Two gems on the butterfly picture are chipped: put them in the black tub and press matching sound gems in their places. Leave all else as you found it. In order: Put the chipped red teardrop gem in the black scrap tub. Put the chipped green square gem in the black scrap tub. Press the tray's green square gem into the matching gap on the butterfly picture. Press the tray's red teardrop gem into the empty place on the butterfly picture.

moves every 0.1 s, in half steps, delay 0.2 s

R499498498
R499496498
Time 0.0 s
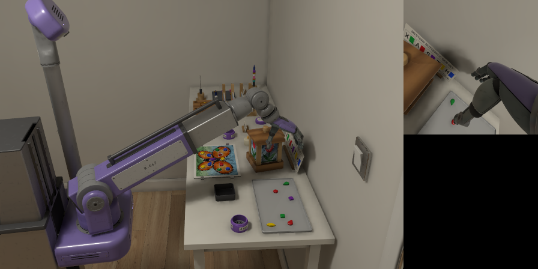C528 R569680560500600500599500511093t515490622i521603619m504605623r487605619l472601598e519639546

R499488498e500490500
R498478499e500480500
R498470499e500472500
R499462498e500464500
R499452498e500454500
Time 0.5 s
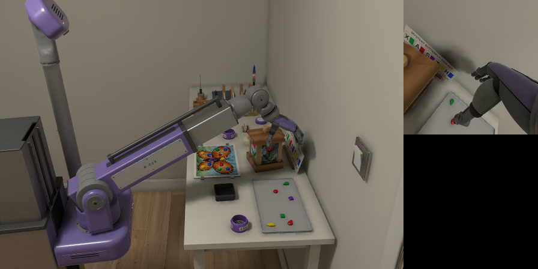C528 R569678560500600500599500511093t515490622i521603619m504605623r487605619l472601598e519636546

R499446498e500448500
R499448498e500450500
R499452498e500454500
R499452498e500454500
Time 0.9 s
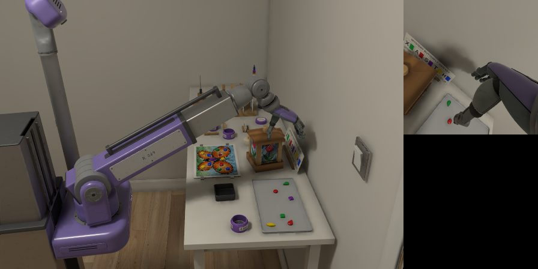C528 R569667560500600500599500510093t515490622i521603619m504605623r487605619l472601598e519624546

R499452498e499454502
R499454498e500456500
R499454498e500456500
R498454499e500456500
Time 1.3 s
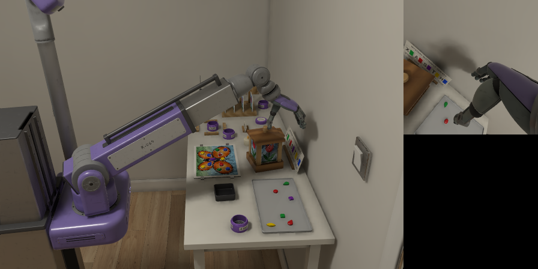C528 R569657560500600500599500510093t515490622i521603619m504605623r487605619l472601598e519614546

R498452499e499454502
R499452498e501454498
R499452498e500454500
R499454498e500456500
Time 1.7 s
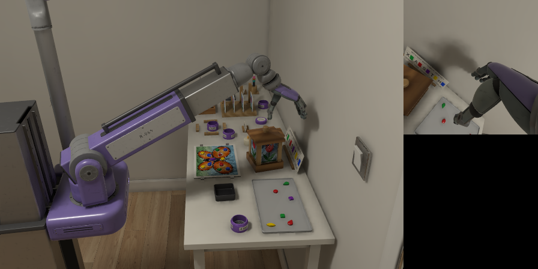C528 R569647560500600500599500510093t515490622i521603619m504605623r487605619l472601598e519605546

R499454498e501456498
R499456498e500458500
R499458498e500460500
R499458498e500460500
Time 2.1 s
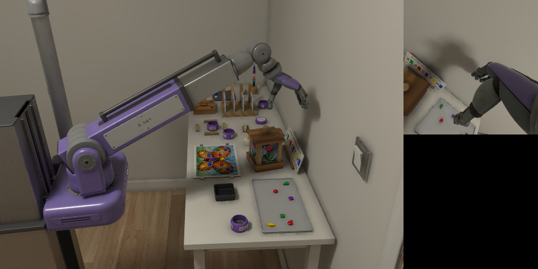C528 R569639560500600500599500511093t515490622i521603619m504605623r487605619l472601598e519597546

R499458498e500460500
R499458498e500460500
R499458498e500460500
R499460498e500460500
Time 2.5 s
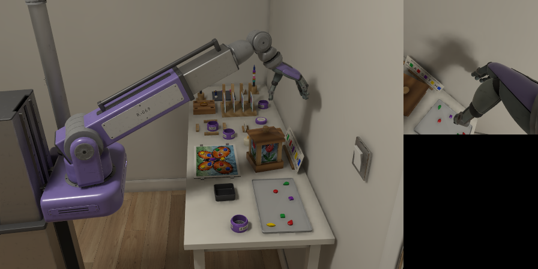C528 R569629560500600500599500510093t515490622i521603619m504605623r487605619l472601598e519587546

R497462497e498462499
R497466497e498466499
R499474498
R499482498e500484500
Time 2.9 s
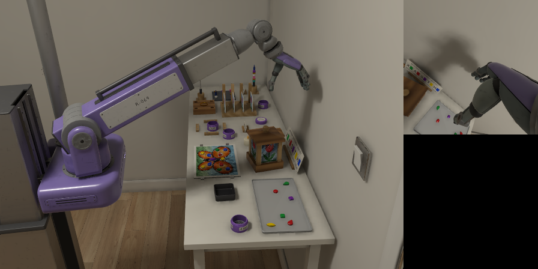C528 R569621560500600500599500511093t515490622i521603619m504605623r487605619l472601598e519579546

hold
hold
R499498498
hold
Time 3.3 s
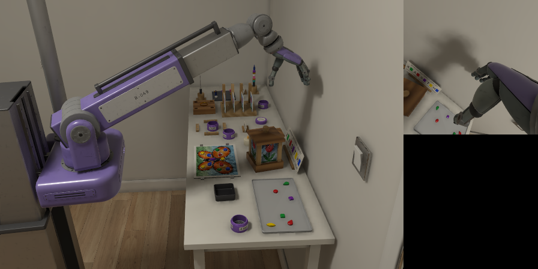C528 R569618560500600500599500510093t515490622i521603619m504605623r487605619l472601598e519577546

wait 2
Ri499500500m500491501r500497501
Ri497500500m500472498r500478503l501490505
Ri495500500m501447483r501450493l503466506
Rm502444468r503435467l507442491
Ri497500500m502462468r503452460l508446473
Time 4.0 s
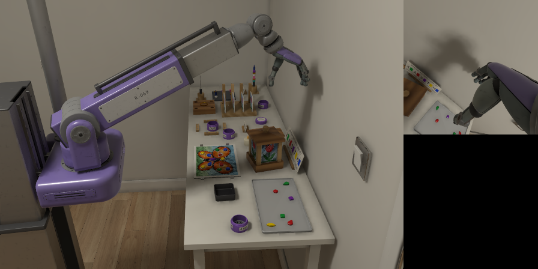C528 R569618560500600500599500510084t515490622i518603619m504575621r488581622l473589604e519577546

Rr502479469l506465468
Rm501495490r501494485
Rm500498496r501497493l502498493
R496502501t500503500i500498501l501499496
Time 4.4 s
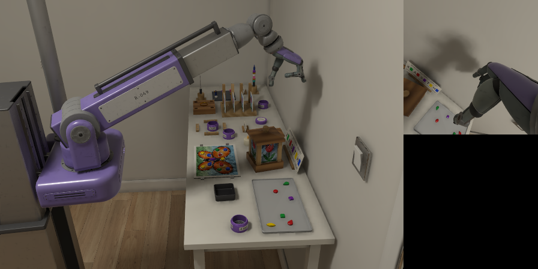C528 R569618560500600500599500510065t515490622i516603619m506537589r491534583l481533575e519577546

R485518511t500506500i500495502
R472538522500502500500t500509500i500492502
R460556535500508500500t500510500i500491503r500500499l501500499
R452568541500512500500t500509498i500491499
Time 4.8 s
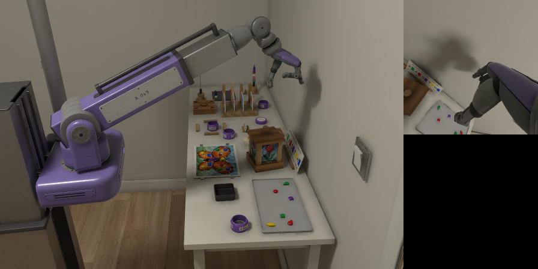C528 R566623562500600500600500510056t515496622i516598620m506536587r491531579l481532571e516581549

R449574547500516500500t500511491i500491495
R446578548500520500500t500511487i500491490
R446578548500522500500t500509488i500491487
R447578546502522501500t501509492i501491489
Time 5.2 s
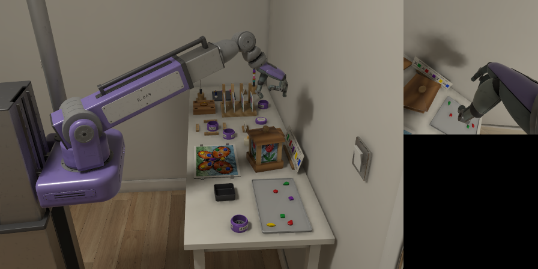C528 R555639572500600499600500498036t515510614i515586616m506536587r491531578l481532571e505595559

R447576546502522501500t501509494i501490493
R447576546500522500500t502510496i502490497
R446578548500522500500t501510497i501491499
R446578548500522500500t501504499i501495500
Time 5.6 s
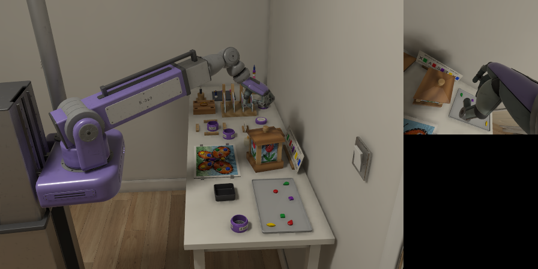C528 R544656583500600500598500482019t517521605i517574606m506536587r491531578l481532571e495609571

R446578548500520500500t500503500i500495500
R446578548500520500500
R446578548501522502500t500502500
R449578547501522502500t500502500
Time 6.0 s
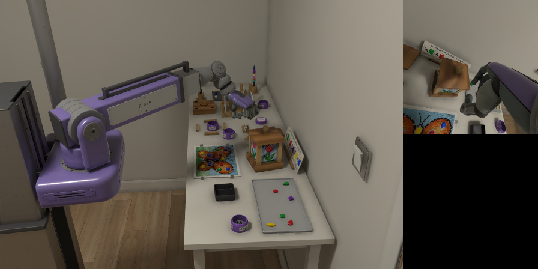C528 R534671592501600500595499468010t517527604i518568605m506536587r491531578l481532571e488620580

R449576547500522500500t500500499i500497499r500500499
R446578548500522500500t500499500i500499500
R446578548502520501500t501500500
R451578545501516502500t500502500i500501500
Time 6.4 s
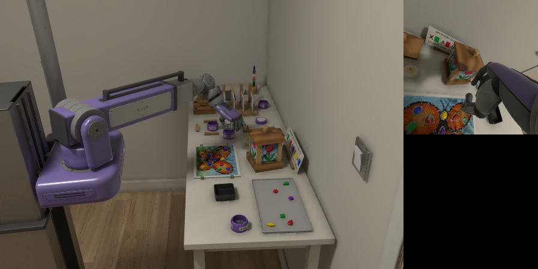C528 R522691604501600500587499451008t517528604i518565605m506536587r491531578l481532571e478638596

R457574538499510502500
R467566531499506502500t500501500
R481550518
R490534506
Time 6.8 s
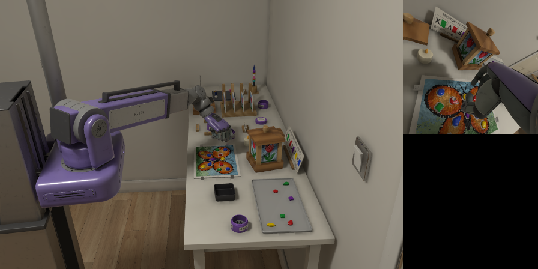C528 R512707613500600499583499444007t517530604i518566605m506536587r491531578l481532571e472651606

R496516499502500501500
hold
hold
hold
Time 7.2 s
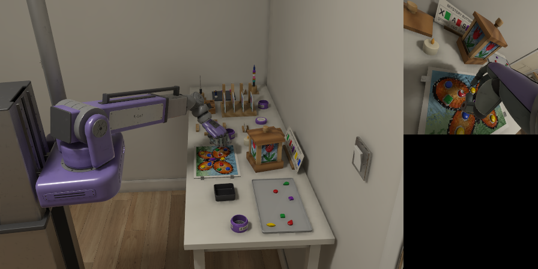C528 R511712614500600500582500443007t518529604i518566605m506536587r491531578l481532571e472655607

hold
hold
R501496498
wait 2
R501508498
R501520498
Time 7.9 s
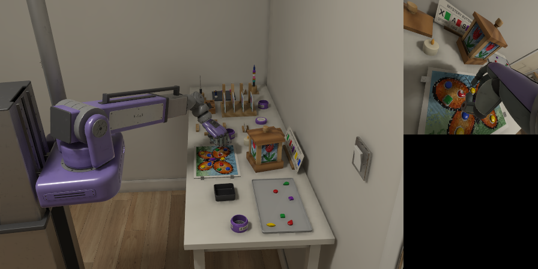C528 R511711614500600500582500443007t518529604i518566605m506536587r491531578l481532571e472655607

R500528500
R500530500
R500530500
R501526498
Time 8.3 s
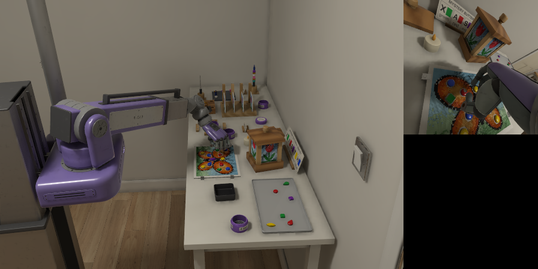C528 R511717614500600500582500443007t518529604i518566605m506536587r491531578l481532571e472660607

R501518498
R501512498
hold
hold
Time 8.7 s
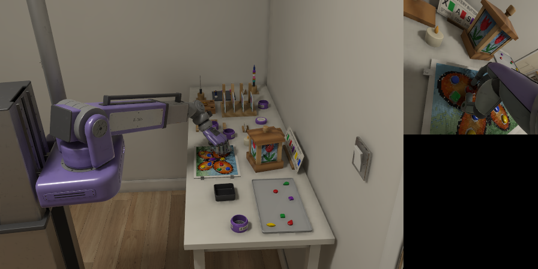C528 R512722614500600500582500443007t518529604i518566605m506536587r491531578l481532571e472664608

Rt500502500i500499500
Rt500505500i501496500
hold
Ri500496500
Rt500499500i500495499
Rt500498500i500499500
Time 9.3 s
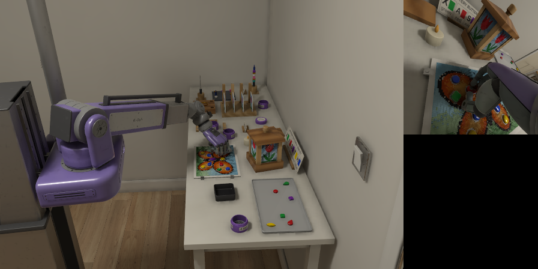C528 R512722614500600500582500443001t518533604i519562604m506536587r491531578l481532571e472664608

Rt500501499i500498499m500500499r500499499l501500499
Rt500502498i500497498m500498496r500499496l502499496
Rt500504498i500496498
Ri501496498m500498496r500499496l502499496
Rt500502499i500498499m500498496r500499496l501499496
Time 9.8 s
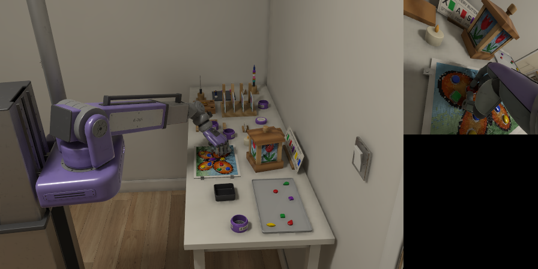C528 R512722614500600500582500443000t518533604i519560604m506535584r492531576l482532568e472664608

Rm501499496r500499496l501500497
R501500498r500499496
Ri500497499m500500497r500500497
Rt500502498m500500497r500500497l501500499
R501500498500498500500t500503498i501496499m500500497r500500496l501500498
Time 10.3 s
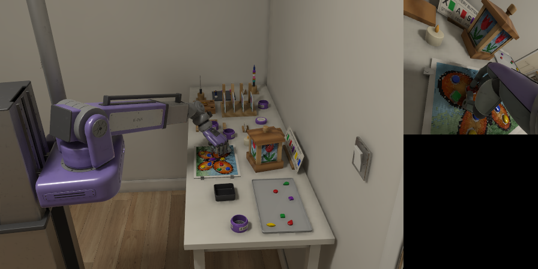C528 R512722614500600500582500443000t518534604i519560603m507533578r492529571l483531563e472664608

R501498498500486500500t500504498i501495498m500499496r500499496l501500497
R501498498500472500500m500499496r500499496
R501494498500470500500t500505497i501494497m500499496r500500496l500500498
R501490498500478500500m500500496r500500496l500500498
R501484498500486500500t500506497i501493497
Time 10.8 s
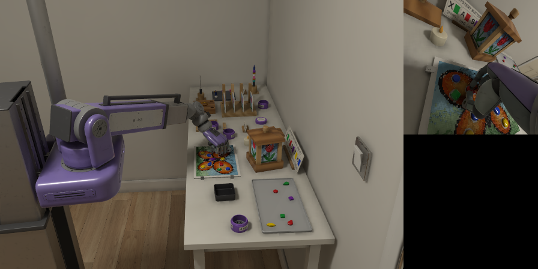C528 R512722614500600500588500452000t518534605i519560604m507533574r492529567l483531560e471663605

R499480498500492500500
R502466494502494501500
R507450489502490501500
R516436477500470500500
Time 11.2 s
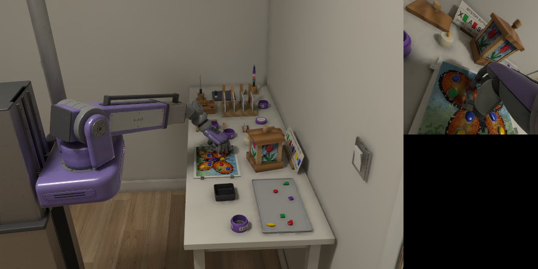C528 R512718614500600499593500463000t518534605i519559604m507533570r492529565l483531557e470659601

R526430463500448500500
R533436453500432500500
R534446449501424498500
R535454443502420499500
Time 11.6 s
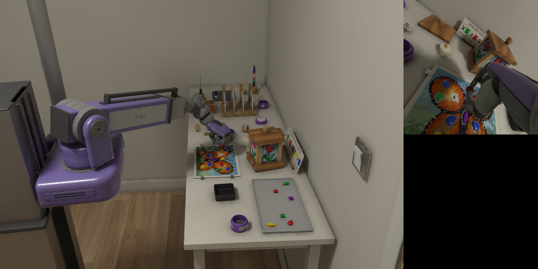C528 R516705609499600500600501490000t518534605i519559604m507533570r492529565l483531557e473647587

R534460439502420501500
R530468433500420500500
R522476429501418498500
R504488427502418499500
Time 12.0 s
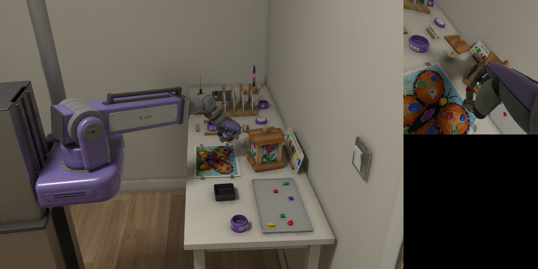C528 R522697598499600500592501540000t518534605i519559604m507533570r492529565l483531557e479642569

R488500425502418501500
R480508425500418500500
R476510426500418500500
R474512425499418502500
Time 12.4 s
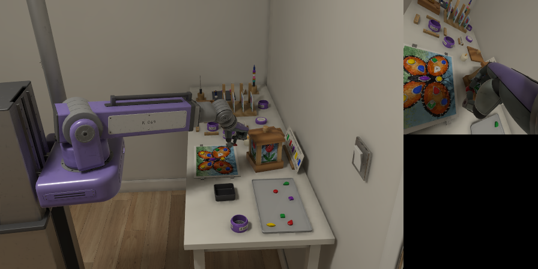C528 R524694583500600500553500585000t518534605i519559604m507533570r492529565l483531557e490640548

R472514425499418502500
R472516427498418501500
R472518427497416503500
R471524428497418503500
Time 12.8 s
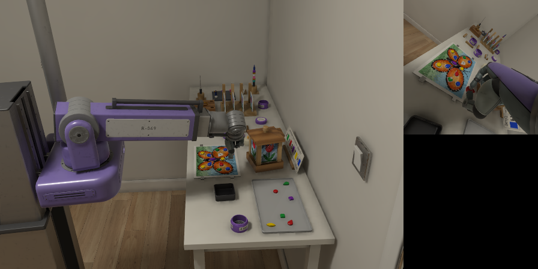C528 R518697566502600501489499599000t518534605i519559604m507533570r492529565l483531557e501642532

R471532428497422503500
R473546435497436503500
R477556446497452503500
R484552465496474501500
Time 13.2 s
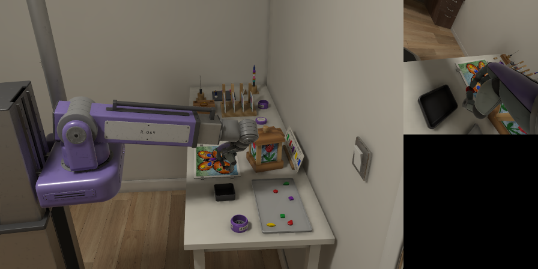C528 R513702551501600502437500578000t518534605i519559604m507533570r492529565l483531557e509648527

R492540483496490501500
R497522495
hold
hold
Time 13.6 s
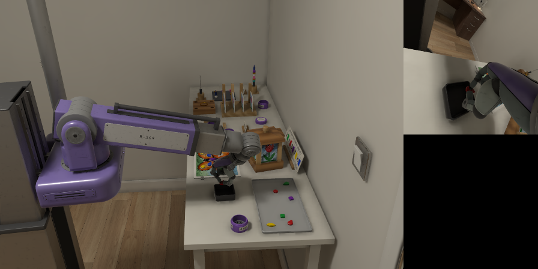C528 R510712545500600501425500566000t518534605i519559604m507533570r492529565l483531557e510655526

hold
hold
R499512498500502500500
R497522497500504500500
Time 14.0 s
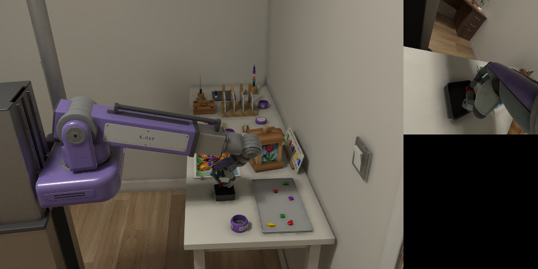C528 R510713545500600500425500566000t518534605i519559604m507533570r492529565l483531557e510655526

R498524499
R498520499
R500516500
R499510498
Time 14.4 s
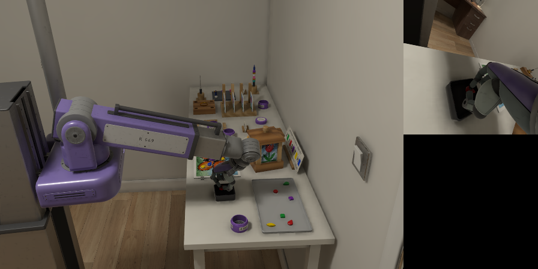C528 R510717545500600500426500567000t518534605i519559604m507533570r492529565l483531557e509659526

hold
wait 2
Rt500503498i501497498
Rt501500500i500499500r500500501
Rt500499500i500501500r500500501
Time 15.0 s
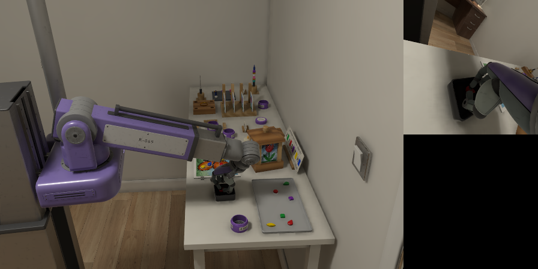C528 R510719545500600500426500567000t518534605i519559604m507533570r492529565l483531557e509661526

Rr500500499
Rt500498500i500502500r500500499
Rt500496500i499505501m500500506r499501504l500501504
Rt500496500i499506500m500501505r499501506l500500505
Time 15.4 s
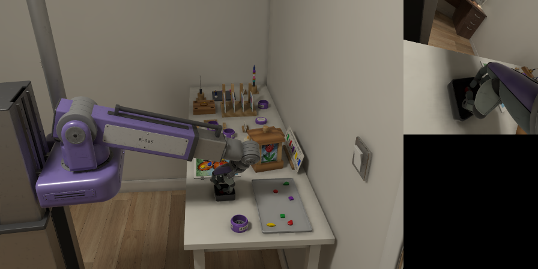C528 R510719545500600500426500567000t518533605i519560604m507533570r493529565l483531557e509661526

Rt499497499i499504500m499502511l500501510
Rm499502507r500501503l500501506
Rt500500499m500502506r500501503l500501505
Rm500501503r500501503l500501504
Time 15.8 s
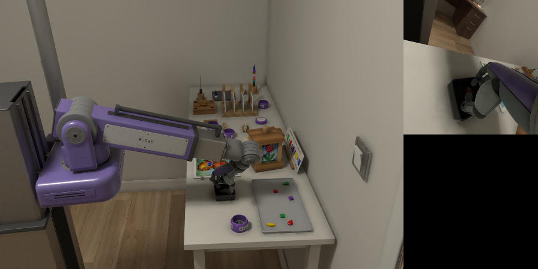C528 R510719545500600500426500567006t518529604i518566605m507534579r492530571l482531564e509661526

R500498500m500501503r499501503l500501502
R500494500m500501503r499501503l500501502
R499488498m500501503l500501502
R498476499m500501503r500500502l500500503
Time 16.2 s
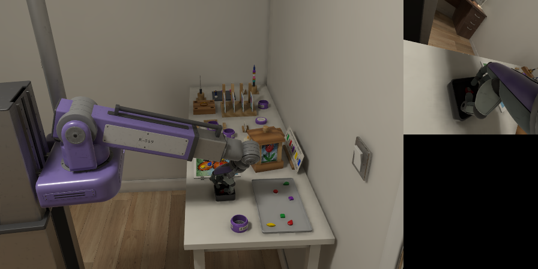C528 R510719545500600500426500567006t518529604i518566605m506535584r491531576l482532568e510660526

R499460502l501500501
R499452520500502500500l501500501
R498454547
R499466574500504500500l500500501
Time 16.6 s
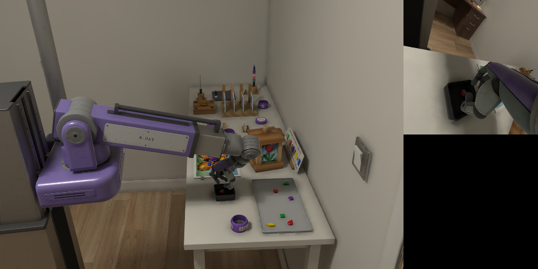C528 R510711547500600500426500568007t518529604i518566605m507536586r491531578l482532570e509654527

R498482595
R498494605502506501500
R499500609502506501500
R500510597502506501500
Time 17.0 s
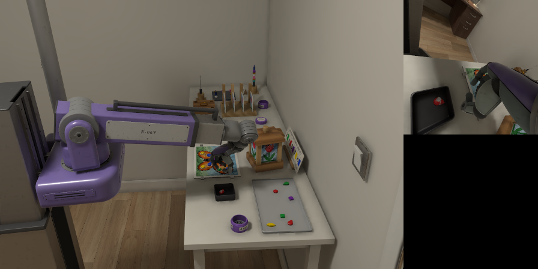C528 R510707563500600499428501569007t518529604i518566605m507536586r491531578l482532570e509651538

R498526578
R499536551502502499500
R500538525502502499500
R498528506
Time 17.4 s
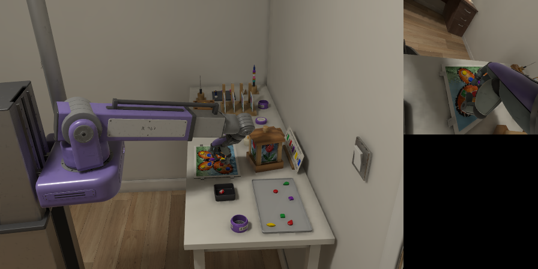C528 R510711582500600499430500572007t518529604i518566605m507536587r491531578l482532570e509653555

hold
hold
hold
R501512498
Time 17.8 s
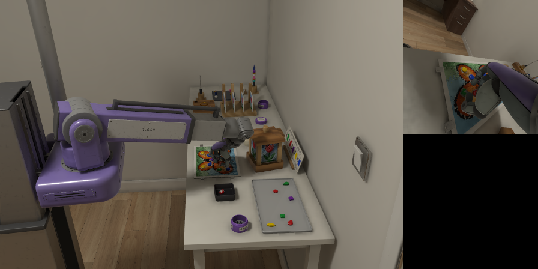C528 R510715584500600500431500572007t518529604i518566605m507536587r491531578l482532570e509658557

R501524498
R499526498
R499520498
R499514498
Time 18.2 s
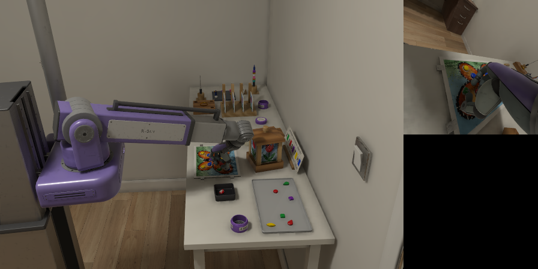C528 R510720584500600500431500572007t518529604i518566605m507536587r491531578l482532570e510662557

R499510498
hold
hold
R501500498t500502500i500499500
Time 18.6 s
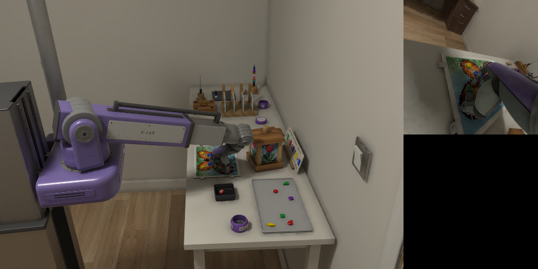C528 R510722584500600500431500572006t518530604i518566604m507536587r491531578l482532570e510664557

Rt500505500i501496500
hold
Ri501496500
Rt500502500i500496500
Ri500496499
Rt500498500i499500500
Rt500500499i500498499m500499499r500499498l501500499
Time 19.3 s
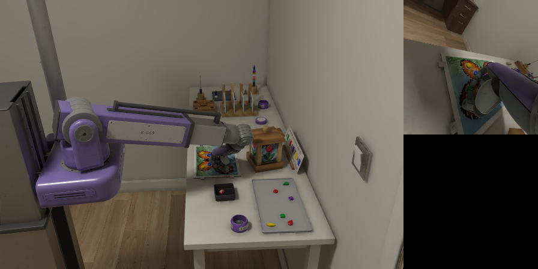C528 R510722584500600500431500572000t518534604i519560604m507536587r491531578l482532570e510664557

Rt500502498i501497498m500498496r500499496l501499497
Rt500503498i501496498l502499496
Rt500503499i501496498m500498496r500499496l502499496
Rt500503499m500498496r500499496l501500497
Rm500499496r500499496l501500497
